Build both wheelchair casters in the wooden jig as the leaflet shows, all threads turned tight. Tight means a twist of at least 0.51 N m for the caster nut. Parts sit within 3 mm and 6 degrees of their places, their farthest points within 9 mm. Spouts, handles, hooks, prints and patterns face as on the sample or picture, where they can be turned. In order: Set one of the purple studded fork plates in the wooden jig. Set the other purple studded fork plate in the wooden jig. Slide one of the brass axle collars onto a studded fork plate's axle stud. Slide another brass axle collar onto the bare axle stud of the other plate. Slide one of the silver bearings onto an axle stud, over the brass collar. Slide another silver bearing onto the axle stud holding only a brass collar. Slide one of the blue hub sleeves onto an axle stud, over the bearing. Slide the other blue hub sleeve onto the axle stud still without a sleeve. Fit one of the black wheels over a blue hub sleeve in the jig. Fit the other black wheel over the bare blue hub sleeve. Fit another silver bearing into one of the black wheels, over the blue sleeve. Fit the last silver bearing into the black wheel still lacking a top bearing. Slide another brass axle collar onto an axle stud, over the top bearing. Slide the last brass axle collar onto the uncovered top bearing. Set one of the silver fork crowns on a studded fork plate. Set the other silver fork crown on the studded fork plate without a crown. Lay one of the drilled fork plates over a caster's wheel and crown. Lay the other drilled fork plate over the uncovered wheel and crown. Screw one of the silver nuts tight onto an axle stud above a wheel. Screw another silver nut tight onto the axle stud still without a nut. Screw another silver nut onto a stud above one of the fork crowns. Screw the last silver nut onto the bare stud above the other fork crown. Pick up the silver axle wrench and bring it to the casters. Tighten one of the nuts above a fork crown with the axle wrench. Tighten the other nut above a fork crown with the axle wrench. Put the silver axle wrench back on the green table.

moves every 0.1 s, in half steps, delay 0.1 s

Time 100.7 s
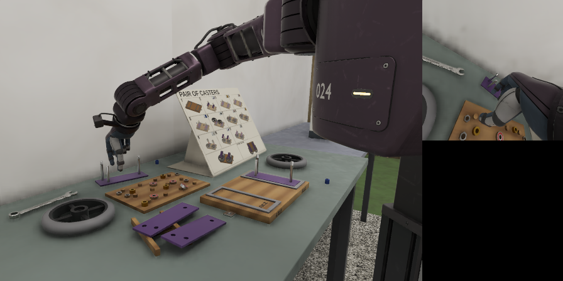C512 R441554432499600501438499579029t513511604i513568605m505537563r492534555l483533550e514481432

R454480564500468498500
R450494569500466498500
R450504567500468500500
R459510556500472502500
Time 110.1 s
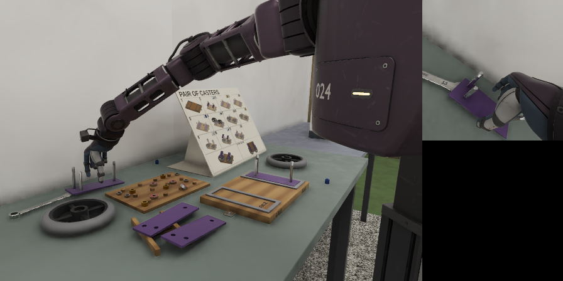C512 R423567441497600495427501568042t513502605i513577605m505536565r492533556l482532550e499487424

Rt500490499i506509499m501549532
Rm501541515
Rm501524502
hold
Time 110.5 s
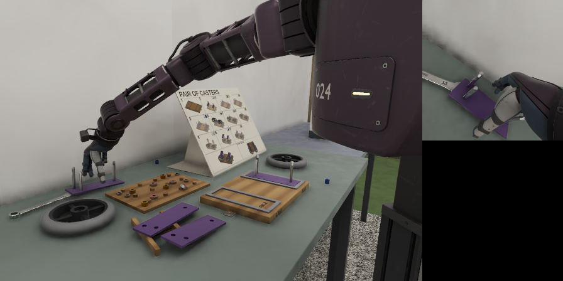C512 R423567441497600495427501568080t513490603i519588605m505581606r492533556l482532550e499487424

hold
R502500498t500505501i500497501m500497500
R502504498t500509501i500488501m500488500
R502508498
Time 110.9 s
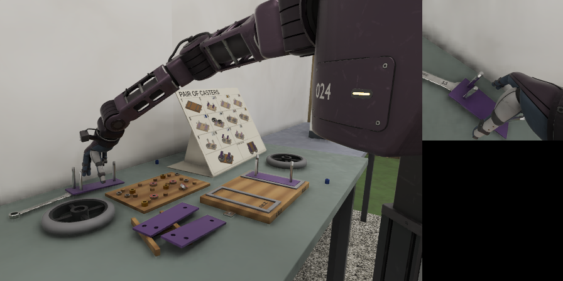C512 R423567441497600495427501568080t513491604i520588605m505589605r492533556l482532550e499487424

R502512498t500506500m500491499
R502514498502500500500t500505500i500499499m500496500
R500514498t500507501
R500516498502500500500t500518500i499493500m500492500r500500498l500500498
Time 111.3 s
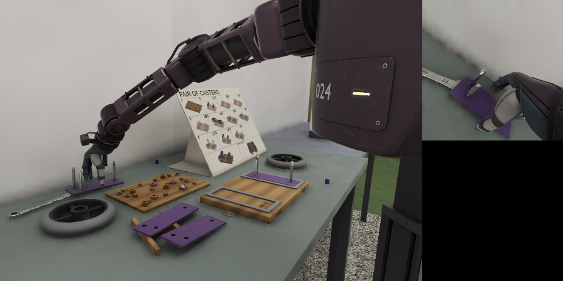C512 R423570442498600496427501568064t513500604i520576606m505577605r492533556l482532550e498489423

R502516498502500500500t500501500i500499500m500499500r499500500l500501500
R502512498i500501500m500501500
R500510498502500500500t500492500r500500501l500500501
hold
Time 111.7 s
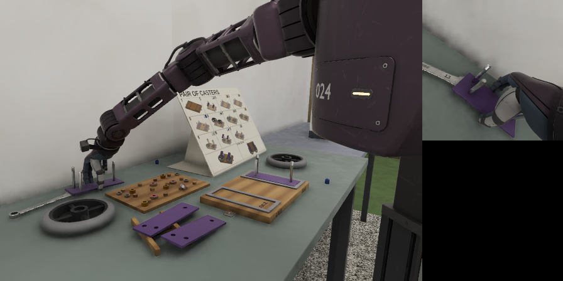C512 R422573441498600497427501568055t513507605i520574606m505574605r491533555l482533550e496491422

Rm500504501
Rm501504501
Rm501505501
hold
Rt500503500i500496500m500496501
R498504500
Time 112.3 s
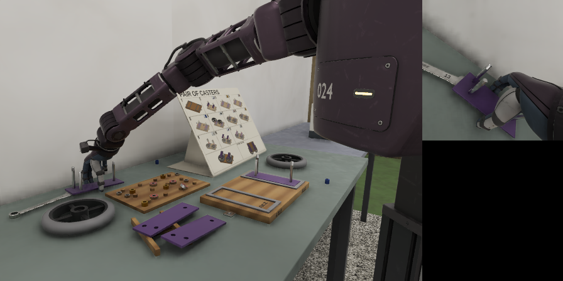C512 R422573442497600498427500568060t513502605i520576605m505573605r492533556l482533550e496491421

R498506502i500496500m500495501
R500506500t500503500i500495500m500495501
Rm500495501
Ri500495500
Rt500498500i500495500m500495500
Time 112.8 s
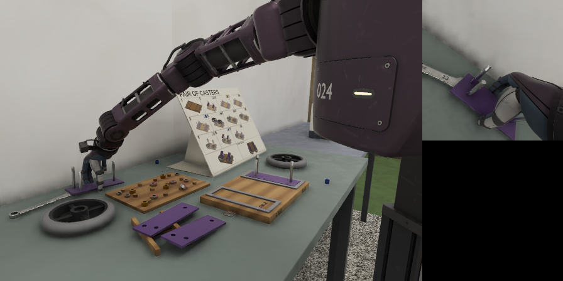C512 R422573442497600498427499568051t513506605i520569605m505569605r492533556l482533550e495491421

Ri500495500
R504506496i500501500m500495500
Rt500498500i500501500
Rt500504500i500497500m500498500
Rt500513500i499492499m500494499r500500498l500500498
Rt501521498i499488498m500490498
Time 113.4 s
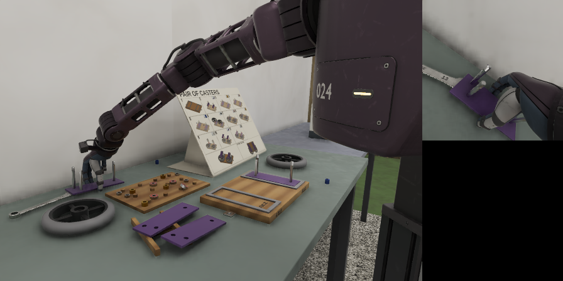C512 R421573442497600498427499568051t513503605i520567606m505568605r492533556l482533550e495491421

Rt501521498r500500497l501500498
Rt502522497i499488498m500492498l501501498
Ri499487498m500491498r500500498
R502504498r500500498l500500498
R502502498r500500498l500500498
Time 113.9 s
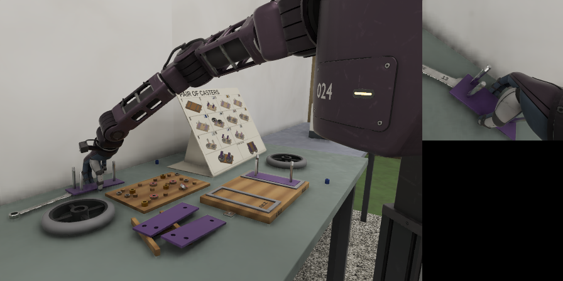C512 R422573442498600497427500568046t513506605i520564605m506565604r492533552l483534547e495491421

R502498498
R502496498r500500498l500500498
R502494498
R502490498
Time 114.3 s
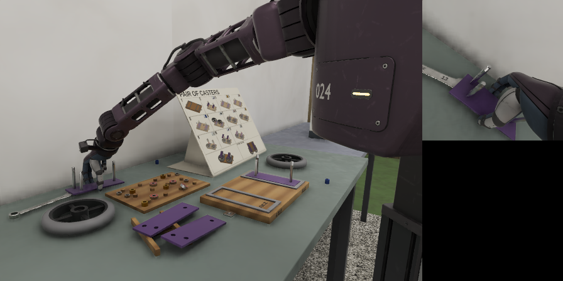C512 R422573442498600497427500568045t513506605i520564605m506565604r492533550l482533545e496491421

R502486498r500501498l500501499e502490502
R502482498e500486502
R504480496
R504482498
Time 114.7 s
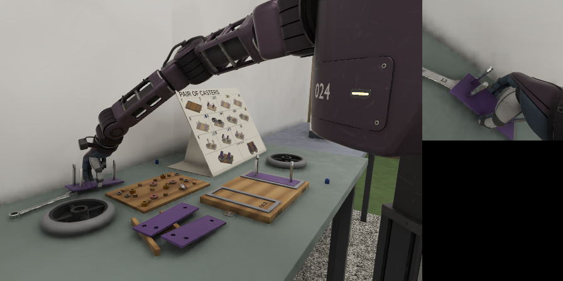C512 R422571442498600497427500568046t513506605i520564605m506565605r492534548l482534544e496489421

R502484498m499491498r499501499l500501499
R502488498
hold
hold
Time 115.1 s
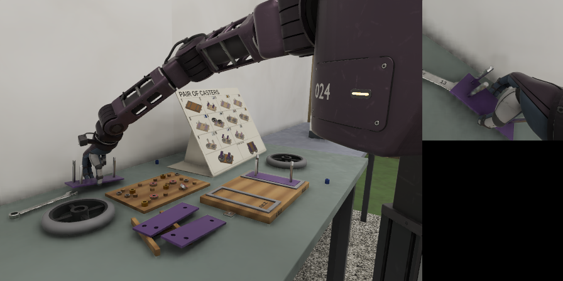C512 R422569442498600497427500568045t513506605i520564605m505565605r491535547l482535543e497488422

hold
R497496490
R492496483502496500500
R483496469502492500500
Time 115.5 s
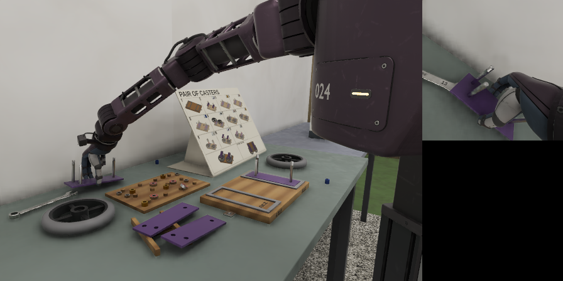C512 R421569441498600497427500568045t513506605i520564605m505565605r491535547l482535543e496488422

R476496458504490500500
R471496448504490498500
R469496447504488498500
R469496447504488498500
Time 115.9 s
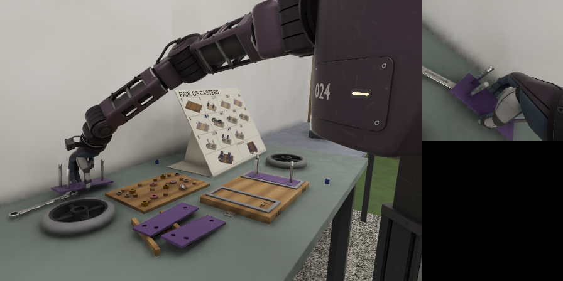C512 R416569433499600499422500562045t513506605i520564605m505565605r491535547l482535543e493489419

R469496447506488497500
R471496444504488500500
R469494445504488500500
R471496448504488500500
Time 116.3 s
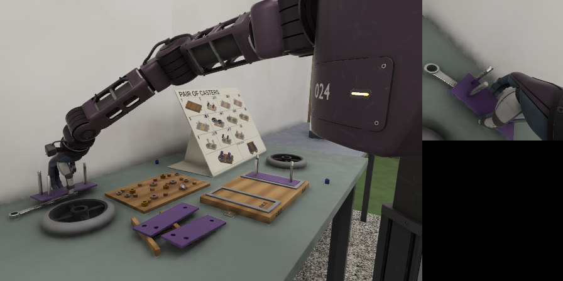C512 R409570422500600502417499555045t513506605i520564605m505565605r491535547l482535543e487490413

R474496452504488500500
R480500462504492500500e477502472
R486502473502494500500
R493502485
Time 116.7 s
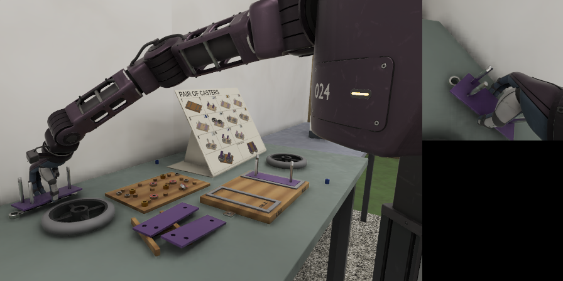C512 R403570413501600505413498549045t513506605i520564605m505565605r491535547l482535543e482491407

R499504494
R502504498
R504504498
hold
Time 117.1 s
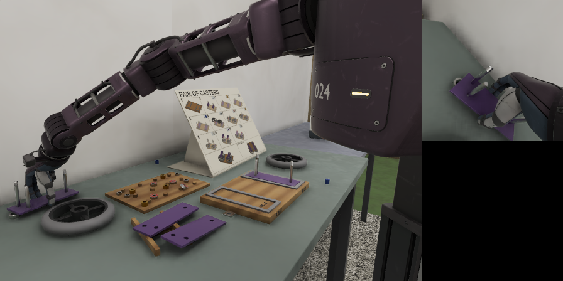C512 R402572412501600505412498548045t513506605i520564605m505565605r491535547l482535543e480493405

hold
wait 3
R504494500
R504494500502500500500
hold
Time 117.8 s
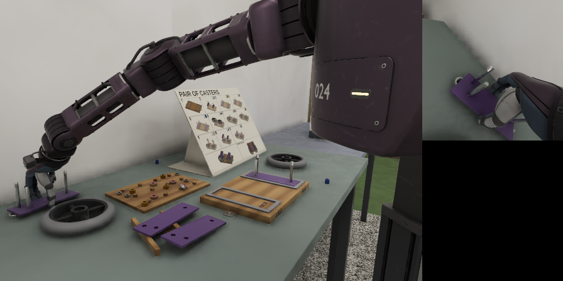C512 R402572412501600505412498548045t513506605i520564605m505565605r491535547l482535543e480493405

hold
R504498498t500517498i499490498m500493498r500501500
Rt500506500i500497500m500498500
Rt500499500i500501500m500501500r500499500
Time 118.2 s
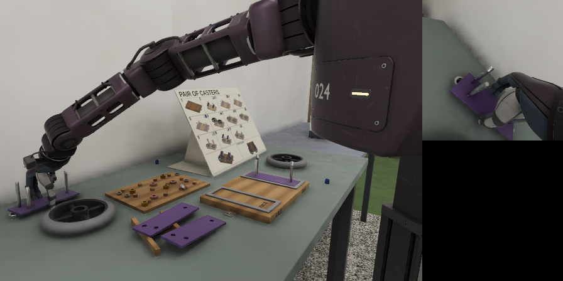C512 R403572413501600506412498548046t513506605i520564605m505565605r491535547l482535543e480493405

Rt500497500i500503500m500503500r500499500
Rt500495500i500505500m500505500
Rt500495500i500511500m500509500r500500503l500499503
R502498500t500498500i500508500r500499503
Rt500502500r500499506l501498505
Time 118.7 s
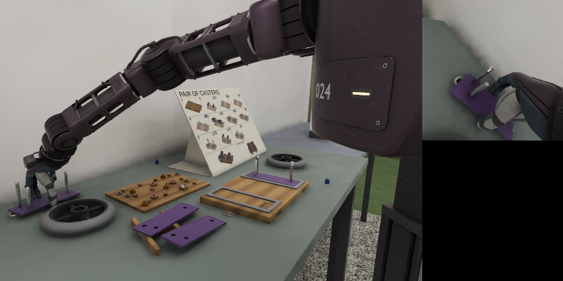C512 R403572412501600506412498548057t513501605i520570606m505570605r491534548l482535543e480493405

R502498498498500500500l500500503
R506500499494500501500t500503500
R510500501488500503500r500500502l500500501
Rl500500501
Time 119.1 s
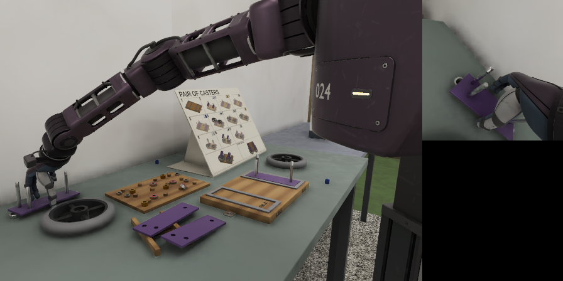C512 R403572413501600503413499548060t513503605i520575606m505575605r492533553l481534548e481493406

R504500500496500502500r500500502
R502500498l500500501
Rl501499502
hold
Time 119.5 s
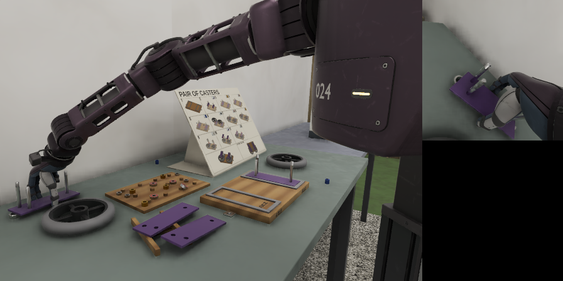C512 R404573413499600500413500548059t513503605i520575606m505575605r492533555l481534549e482493407

hold
R502500498t500505500i500496500m500495500
R502502498
Rm500495500
Rt500504500i500496500m500495500
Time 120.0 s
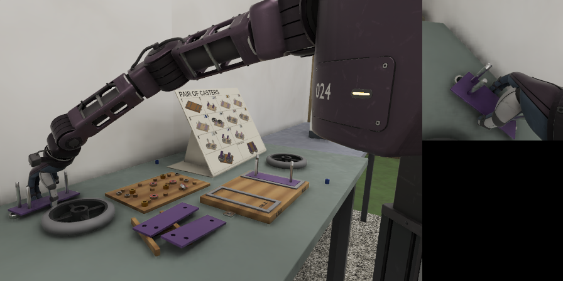C512 R404573413499600500413500548053t513506605i520572606m505572605r492533556l482533550e482493407

Rt500499500i500496500m500495500
Ri500496500m500498500
Ri500496500m500501500
Ri500495500
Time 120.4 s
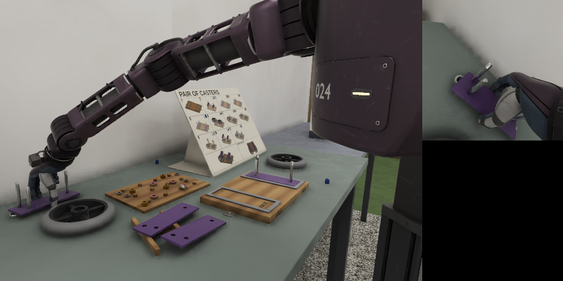C512 R403573413499600500413500548049t513506605i520568606m505568605r492533556l482533550e482493407

Rt500501500i500500499m500499500
Rt500511499i499497499m500494499r500501499l500500499
Rt501521498i499493499m500490498r500500497l500500498
Rt501526496i499488499m500488497
Rl501500498
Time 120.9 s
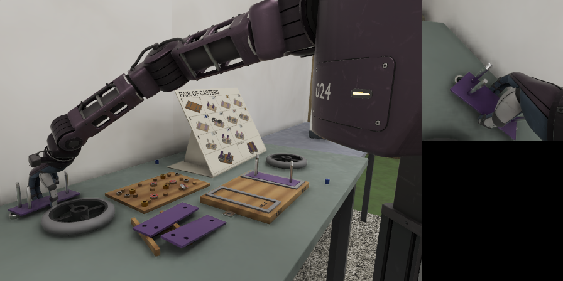C512 R404573413499600500413500548047t513508604i520567605m505567605r492534555l482533549e482493407

Rt502525496i499486498m500486497r500500498l501500498
R502496500r500500498
R502494498r500500498l500500498
R502490498r500500498l500500498
R502482498
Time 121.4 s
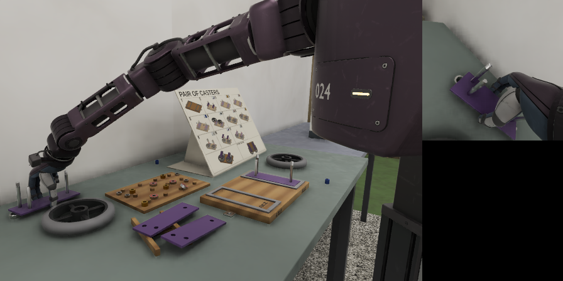C512 R403573413499600500413500548045t513508605i520566605m506566605r492533551l483533546e482493407

R502474500m499488497r500500498l500501498
R502470498
R504466498
R504466498r500501499l500501499
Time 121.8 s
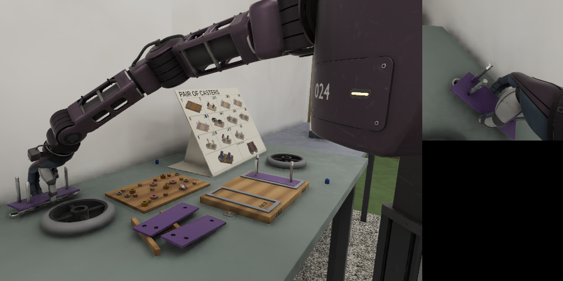C512 R403570413499600500413499548045t513508605i520566605m505566605r492533549l482534544e483491408

R504470500
R502480498
R502488498
Rt501526495r500501499
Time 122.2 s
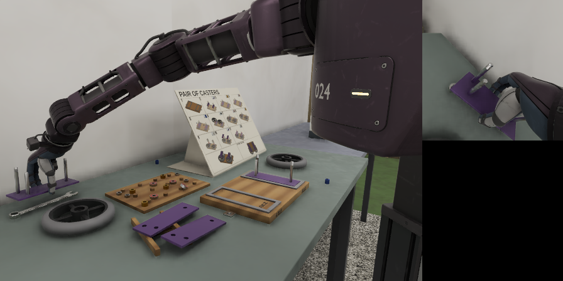C512 R403564413499600500413499549045t513508605i520566605m505566605r492534548l482535543e484488410

hold
hold
R503494490500504500500
R504490480498508500500
R505484461498516502500r499501499
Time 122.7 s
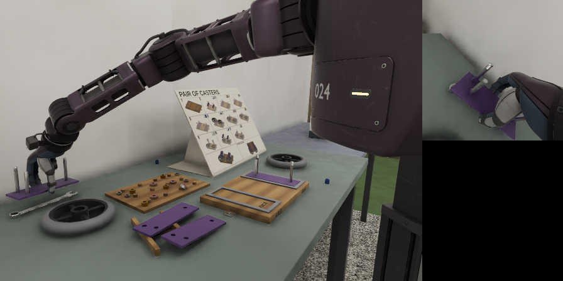C512 R403564412499600500413500549045t513508605i520566605m505566605r492535547l482535543e484488410

R503480447498524502500e484484483
R504476435498528502500
R504476433498530502500
R505478439496528502500
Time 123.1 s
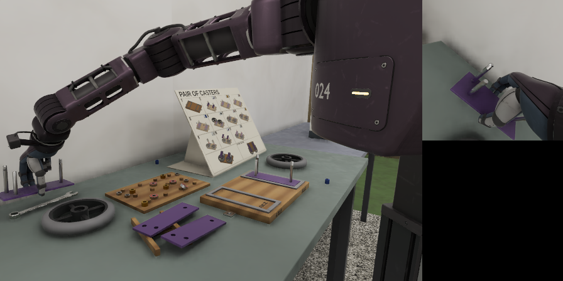C512 R404561403498600498421500562045t513508605i520566605m505566605r491536547l482535543e481486407

R504482453498522502500
R504488474
R503492490500504500500
hold
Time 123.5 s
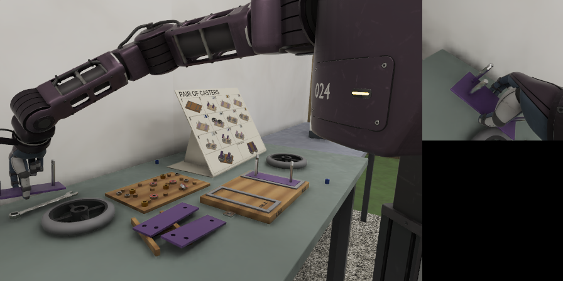C512 R404558393496600498432499573045t513508605i520566605m505566605r491536547l482535543e478485403

hold
hold
B500501499
B499504492
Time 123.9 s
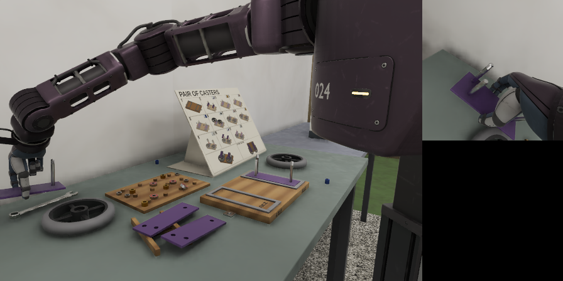C512 R404558393497600497432500574045t513508605i520566605m505566605r491536547l482535543e478485403

B498509483
B496513473
B495517464
B495522457
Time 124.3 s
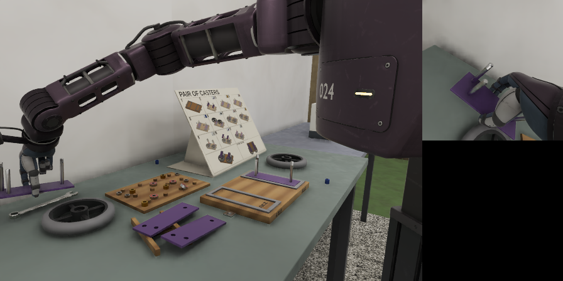C512 R409558398497600497436500577045t513508605i520566605m505566605r491536547l482535543e483485404

B494526449
B494529442
B493531436
B493534431
